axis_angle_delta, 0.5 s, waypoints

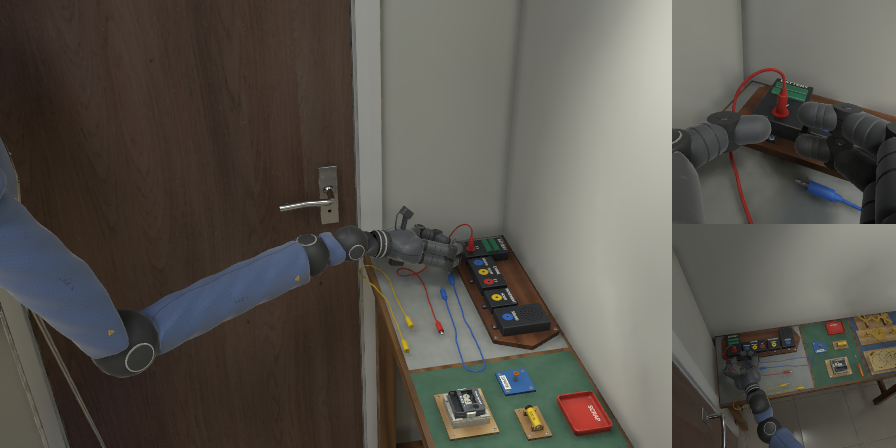R 1029 33 63, 95 5 -30, 8 -99 7, 21, tips 0 -23 159, 15 20 160, -15 21 160. Base. Camera 309 -1303 1092, 27 80 -54, 94 -34 -4

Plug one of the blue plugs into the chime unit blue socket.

position: -1.5 -1.4 0.2; rotation: 0.57 0.75 -0.34 30.6; gripper: 2.0; thumb: 0.0 0.0 -0.1; index: 0.0 0.0 0.0; middle: 0.0 0.0 0.0
base: 0.0 0.0 0.0
